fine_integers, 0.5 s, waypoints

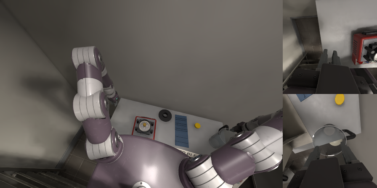R 369 -514 223, 0 0 -100, 99 -15 0, 68. L 368 339 251, 0 0 -100, -24 -97 0, 17. Base. Camera 13 19 965, 57 16 -81, 28 -96 0
36913,-51426,22304,23803,20486,-56,6759,36801,33908,25055,-31160,3822,49,1734,0,0,0

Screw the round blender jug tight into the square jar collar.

36850,-51088,19334,23805,20490,-56,6759,36791,33931,25170,-31159,3818,66,1734,17,-1,-2
